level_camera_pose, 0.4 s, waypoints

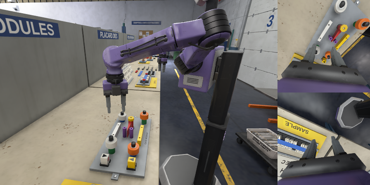R 225 274 1352, 0 100 0, 46 0 -89, 50. L -91 276 537, 0 100 1, 97 0 24, 50. Base. Camera 1307, 1 35 94, 100 -2 0
R556569588500600500546500411050 L477569384500600501597500524050 B500500500

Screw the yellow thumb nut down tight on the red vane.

L472569377500600500597500524050
